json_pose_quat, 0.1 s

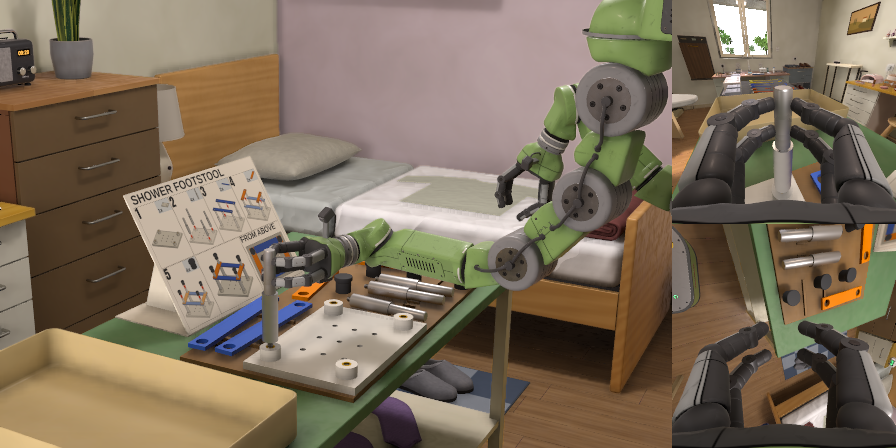R 468 -77 204, 40 13 -91, 89 18 42, 32, tips 18 -24 147, 18 24 146, -18 24 146, -18 -24 146. L 532 532 190, 2 100 1, 100 -2 -1, 13, tips 18 13 145, 18 -16 146, -18 -16 146, -18 14 145. Base. Camera -691 1517 741, 70 -65 -29, -68 -73 1
{"right": {"position": [0.468, -0.077, 0.204], "rotation": [0.117, 0.614, 0.759, 0.181], "gripper": 0.032, "thumb": [0.018, -0.024, 0.147], "index": [0.018, 0.024, 0.146], "middle": [-0.018, 0.024, 0.146], "ring": [-0.018, -0.024, 0.146]}, "left": {"position": [0.532, 0.532, 0.190], "rotation": [0.501, -0.505, -0.488, -0.506], "gripper": 0.013, "thumb": [0.018, 0.013, 0.145], "index": [0.018, -0.016, 0.146], "middle": [-0.018, -0.016, 0.146], "ring": [-0.018, 0.014, 0.145]}, "base": [0.000, 0.000, 0.000]}

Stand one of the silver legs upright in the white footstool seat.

{"right": {"index": [0.018, 0.024, 0.147], "middle": [-0.018, 0.024, 0.147], "ring": [-0.018, -0.024, 0.147]}, "left": {"position": [0.532, 0.532, 0.183], "rotation": [0.501, -0.506, -0.487, -0.505], "gripper": 0.001, "thumb": [0.018, -0.016, 0.128], "index": [0.018, 0.028, 0.116], "middle": [-0.018, 0.028, 0.116], "ring": [-0.018, -0.027, 0.117]}}
